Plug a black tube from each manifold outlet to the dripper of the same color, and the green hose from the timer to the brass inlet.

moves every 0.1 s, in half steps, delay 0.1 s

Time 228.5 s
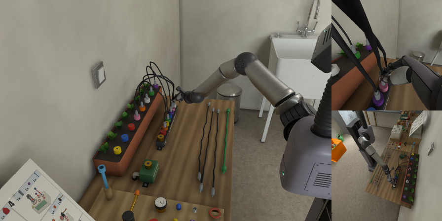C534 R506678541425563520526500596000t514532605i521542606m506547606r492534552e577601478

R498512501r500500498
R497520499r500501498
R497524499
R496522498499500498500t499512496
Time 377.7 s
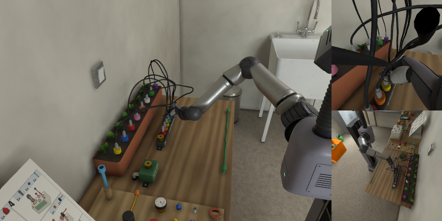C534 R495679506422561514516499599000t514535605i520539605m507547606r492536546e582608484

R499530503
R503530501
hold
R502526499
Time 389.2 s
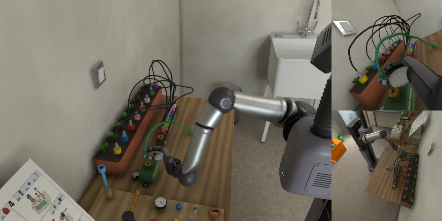C534 R475673434403511520520495598011t515526605i520548606m505550606r492536546e544609425

Rt501527489i497486495m500487494
Rt501528488i497485494m499487493
hold
hold
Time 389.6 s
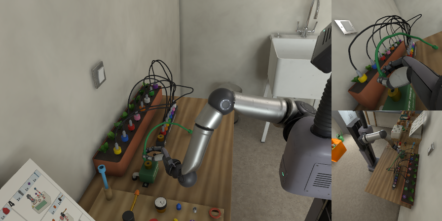C534 R475673434403512520520493598010t515526605i521548606m504550606r492536546e544610425

hold
hold
R503498501
hold
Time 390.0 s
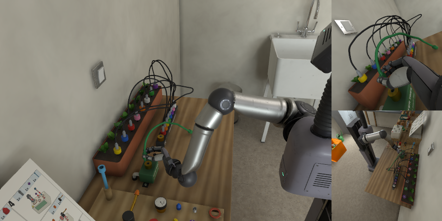C534 R475673434403512520520493598010t515526605i521548606m503549605r492536546e544610425

hold
hold
hold
Re498512527
Re498520550
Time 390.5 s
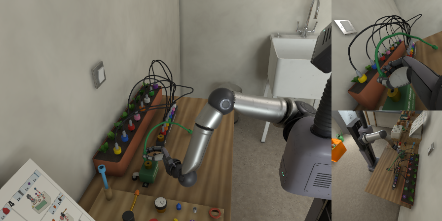C534 R475673435403512520520493598010t515526605i521548606m503549605r492536546e544610426

Re497532565
Re500536570
Re502532557
hold
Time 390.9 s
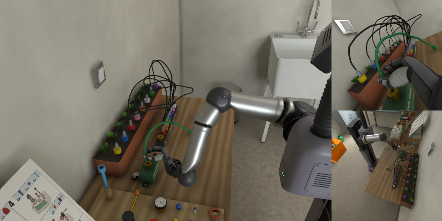C534 R475673435403512521520494598010t515526605i521548606m503549605r492536546e544615437

hold
hold
hold
R505500492510498497500
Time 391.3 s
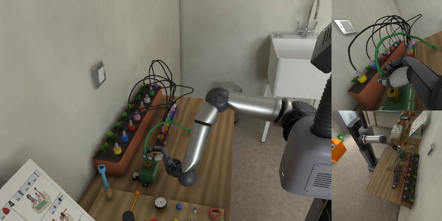C534 R475673435403512520520494598010t515526605i521548606m503549605r492536546e544616439

R511500487517496494500
R515502482523496491500
R515502482524496490500
R511504487
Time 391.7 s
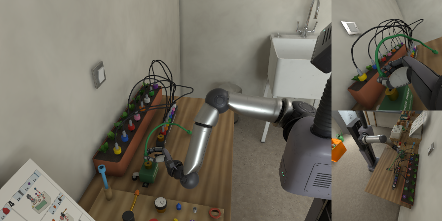C534 R477673432403514520517483597010t515526605i521548606m503549605r492536546e543616436

R505506492510498497500t500525491i496488495m501489495
R502506496t500522492i497489496m502491496
R501508497t500524491i497488495m501489495
R502508499t500527489i497486494
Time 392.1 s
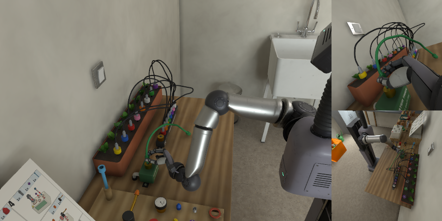C534 R477675432403515519516478596011t515525605i521548606m505550606r492536546e543617435

R502510499m500488494
R502510499m500488494
R501510497
hold
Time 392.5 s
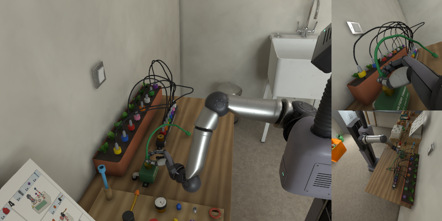C534 R478676432403514519516478596010t515526605i521548606m505550606r492536546e543618434

hold
hold
R499506498
R498510497
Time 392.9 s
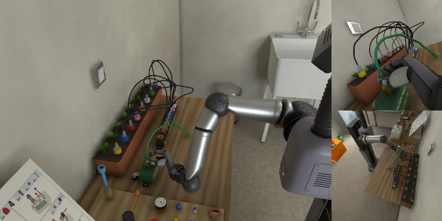C534 R478676432403514520516478596010t515526605i521548606m505550606r492536546e543619434

R498516497
hold
R500510496
R500508496501500497500
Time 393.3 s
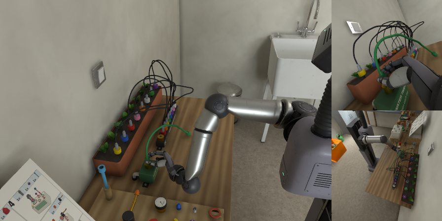C534 R477677431403513520516478596010t516526605i521549606m505550606r492536546e542620434

hold
hold
hold
hold
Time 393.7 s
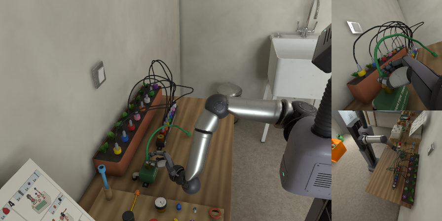C534 R477677431403514520517478596010t516526605i521549606m505550606r492536546e542620434

hold
R498512497
R498518497
R498522497
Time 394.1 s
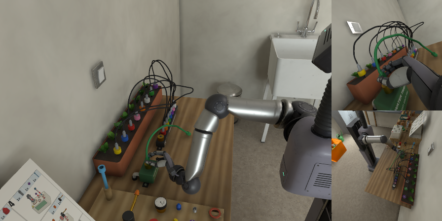C534 R477677431403513520517478596010t516527605i521549606m505551606r492536546e542620433

R499524494
R498528492
R496530493t499526489m499485493
Ri495482493
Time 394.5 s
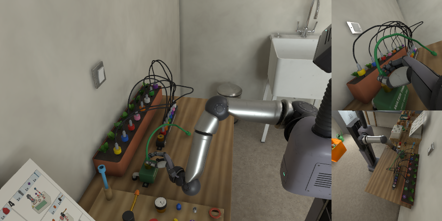C534 R478679431403513520517477596010t517529604i522551607m505552606r492536546e542622433

R497518495
R496512498
R497506499
R498500501
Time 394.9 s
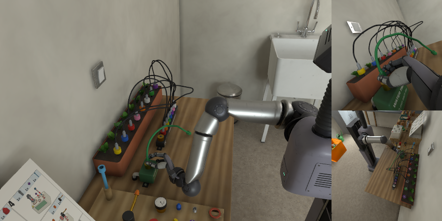C534 R478679431403513520517477596010t517529604i521552607m505553607r492536546e542622433

R498496501
R498494501t499524490
R498494501
hold
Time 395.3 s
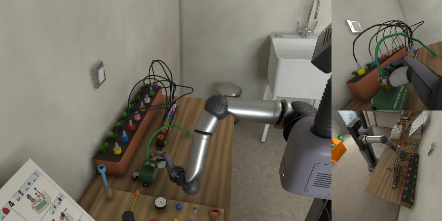C534 R478678431403515520516478596010t515528605i520550606m504551606r492536546e542620433

Rt500524490i497484494m500486493
Rt500523490
Rt500523491i498485495m500487494
Rt500523491
R499496498
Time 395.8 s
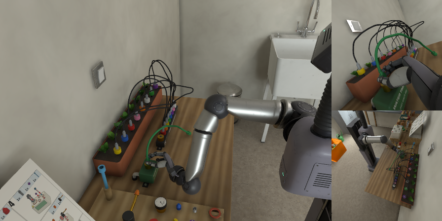C534 R478678431403515520516478596010t515527605i521549607m505551606r492536546e542620434

R494496506t499520492i497488495m500489495r500500501
R487496517t498510496i498497497m500497497r500499504
R483496522t497497499i499507499m500506499r500497506
R486496520t497494500i499511500m500510500r500499505
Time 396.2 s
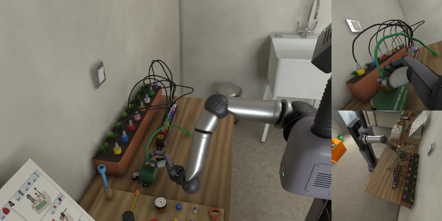C534 R477678432403515519516478596013t515524605i520549605m505551605r492535550e542620434

R498498513t498494499i499511500m500510500r500499505
R517496501t498496499m500505500
R540492492t498498499i500502500m500501500
R564486487502498499500r500500501
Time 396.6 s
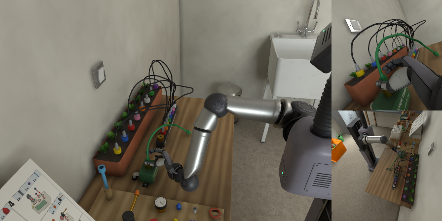C534 R478678434403515520516478596031t513516604i520560605m505560605r492534555e543619435

R588482496503488493500t499502500
R602478511507474484500
R599476534511462475500t501502500
R586478551514452468500
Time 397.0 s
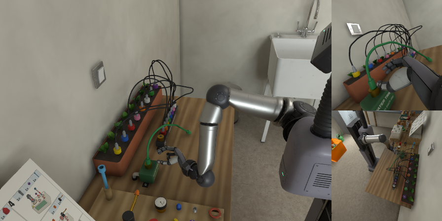C534 R493675434403522508503474597029t512518604i520560605m505560605r492534555e546610440

R571482564513450464500t501501500
R559486572513448460500
R557490580509450457500
R561494589509452457500e585408540
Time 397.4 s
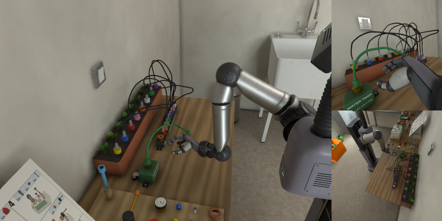C534 R504673445411542483468470590028t513519604i520560605m505560605r492534555e557593449

R565498601508456458500e586422539
R570502612506460459500e586438539
R571508623504464460500e584456547
R575512632503468463500e576474552
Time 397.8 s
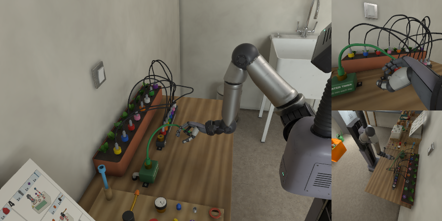C534 R515674462429561464442478578028t513519604i520560605m505560605r492534555e571582456

R573520641503470466500e562494556
R566528645503472466500
R554538640502476468500
R534546627501480471500
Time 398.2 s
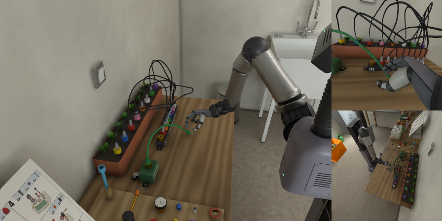C534 R526678486449573455427490567028t513519604i520560605m505560605r492534555e580583465

R518548604502484476500
R505540579501488483500
R500528551503492489500
R499514526501496495500
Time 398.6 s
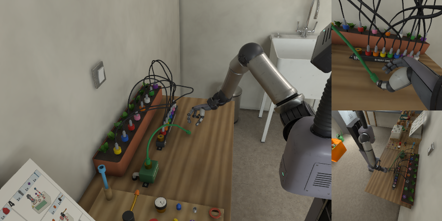C534 R529686501461578451421499561028t513519604i520560605m505560605r492534555e578591472

hold
R500500500
hold
hold
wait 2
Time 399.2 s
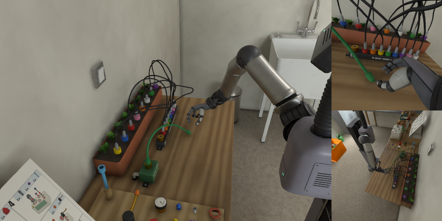C534 R529687502462579451421499561028t513519604i520560605m505560605r492534555e577592472

R498498497
hold
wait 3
R494502490
R486506480498502501500
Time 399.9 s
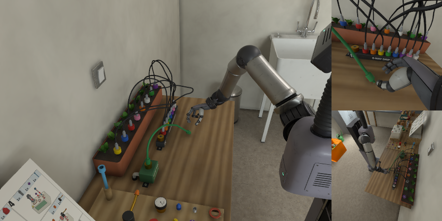C534 R529687502462579451421499561028t513519604i520560605m505560605r492534555e577592472

R477514469
R472520461
R473524463498500501500
R476524468
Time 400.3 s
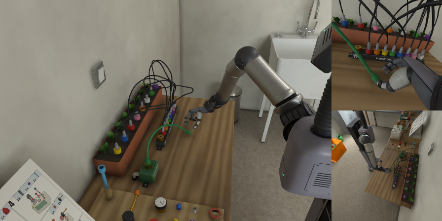C534 R524690497461578451421500561028t513519604i520560605m505560605r492534555e575593472

R483522475
R488518484
R494510490
hold
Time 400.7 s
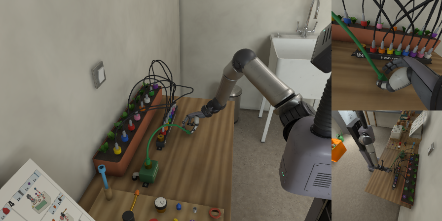C534 R522693494461578450421500561028t513519604i520560605m505560605r492534555e573595472

hold
hold
Rt500503500i500495500m500496500
Rt500504500i500494500m500495500
Ri500494500m500495500
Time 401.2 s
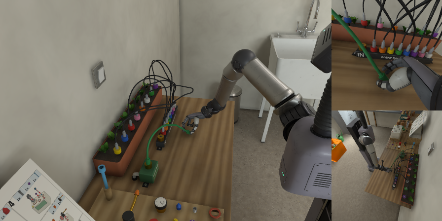C534 R522693494461578450421500561023t513521604i520556606m505557605r492534555e573596472

Rt500503500i500494500m500495500
Rt500503500i500494500m500495500
Rt500503500i500494499m500495500
Rt499500500i500498499m500499500
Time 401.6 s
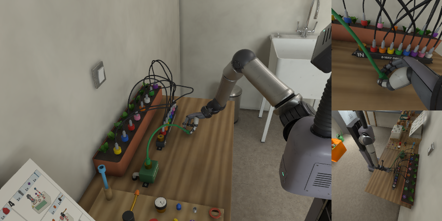C534 R522693494461578450421500561015t513523604i520550606m505552606r492534555e573596472

Rt501510497i499496498m500496498r500500499
Rt502520493i498492497m500492496r500500497
Rt503525491i498489496m499489495
Ri498488495m499488494
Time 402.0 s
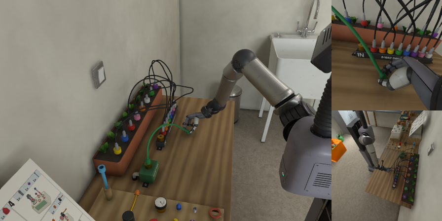C534 R522693494461578450421500561011t513526604i520549605m505551605r492534553e573596472

Rt502523491r500500498
Ri497487495r500500498
Rr500500498
R501498497500502500500
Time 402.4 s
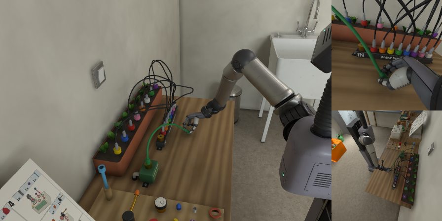C534 R522693494461578450421500561011t513526604i521548605m505551605r492534551e573596472

R501490497500506507500t502524490m500487494r500500498
R502480496499512514500
R505466497498522524500
R507452496499532533500r500501498
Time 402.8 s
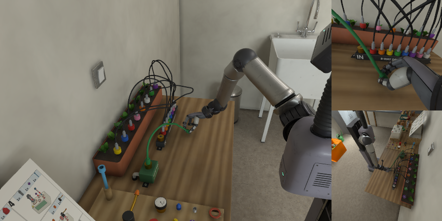C534 R522691494453575453425495566011t512526604i521547605m506551605r492534549e575594473

R504444495497540542500
R500440493495544545500
R490446487493548546500
R479454485490548546500t503525490i497487495m498486494r499501499
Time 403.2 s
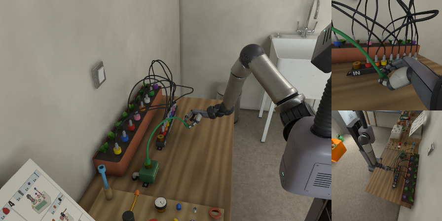C534 R521681493427559465446481582011t512526604i521547605m507551605r492535547e582592475

R464464479486550543500
R451474476484550540500
R436482471481552539500t503522492i496489496m499487495
R424490466478552537500t502519494i496491497m499489496
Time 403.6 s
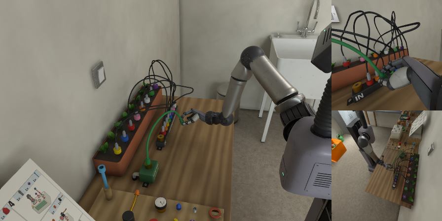C534 R513675490408536486477478595011t512526604i522547605m506551606r491536546e581597478

R415496463475550536500
R409502461474550534500i497490496m498488495
R414506461477544528500m499488495
R422510463480538521500
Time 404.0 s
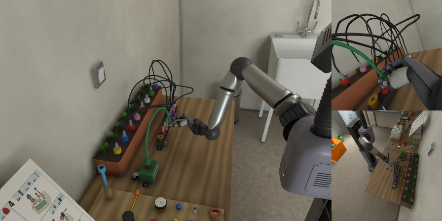C534 R498675485402517509508490599011t511525604i520547606m505551606r491536546e570609477

R439514469489526513500t503521493i498489496
R458518476500514507500
R476514484t503522492m499487494
Rt503523492i497489495
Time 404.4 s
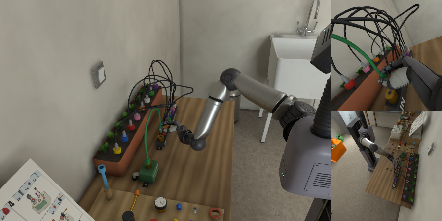C534 R489677482403512520520494598011t511525604i520546606m506551606r491536546e562615472

hold
hold
Rt504524491i498488495
R502498496
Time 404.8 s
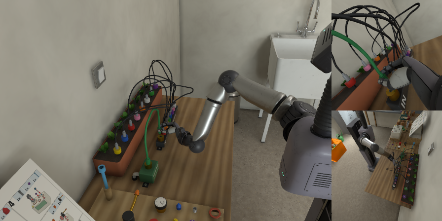C534 R489678482403512520520494598011t511525604i520546605m506551606r491536546e561616471

R505500490496496500500t504525491m499486493
R510502485492494502500
R508504486492494502500
R505506490
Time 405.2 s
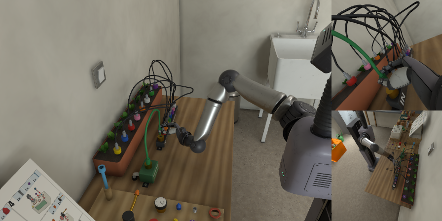C534 R490678480402512517517497598011t511525605i521545605m507551606r491536546e562616472

R502506496
R501508497
R501508497
R501510497
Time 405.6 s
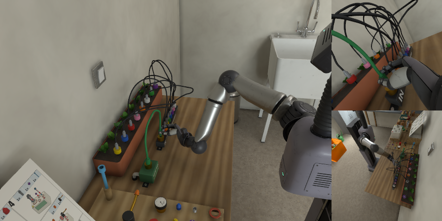C534 R490680480402511517516498599011t511525605i521545605m508551606r491536546e562617472

R501510497
R501512497
R501512497
R498514497t503528489i496487495m497485493
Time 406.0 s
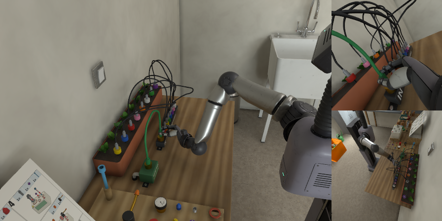C534 R490681479402511517517498599011t513525605i521546606m508550606r491536546e561618471

hold
Ri495486494
hold
Rt502525490i496486494m497485493
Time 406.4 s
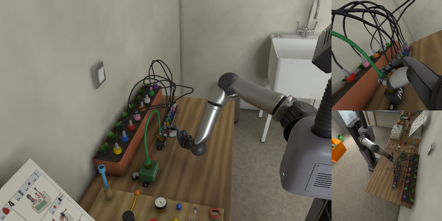C534 R490682479402511517517498599011t513526605i520547606m508551607r491536546e561619471

Rt502524491
Rt502523492i496487495m497486494
R501504497t502522492i495489495
Rt501521493i495489496m497487494
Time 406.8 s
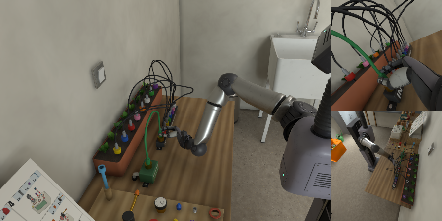C534 R490682479402511517517498599011t513525605i521547606m507551607r491536546e561619471

R501508497t502520493
R500512496
R499518494
R498522492
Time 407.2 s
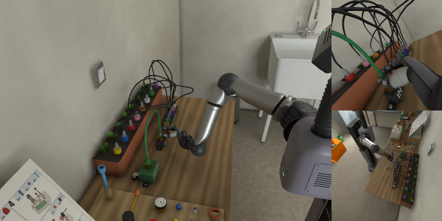C534 R490682479402510517517498599011t513526605i521547607m507551607r491536546e560619471

R498526492
R497528490
R498528492t501520493
hold
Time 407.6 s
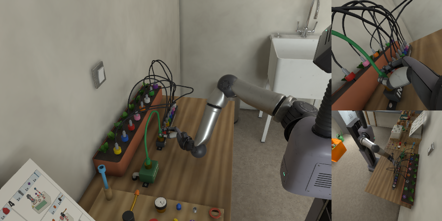C534 R490683479402509517517497598011t515528604i522550607m508553607r491536546e559621470

R499520494
R500512496
R501506497
R500502500
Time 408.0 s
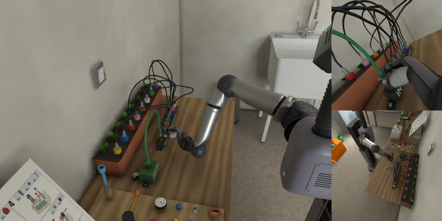C534 R490683479402510517517497599011t515528604i522550607m508554608r491536546e560620471

R502500499
R502498499t500517494
hold
hold
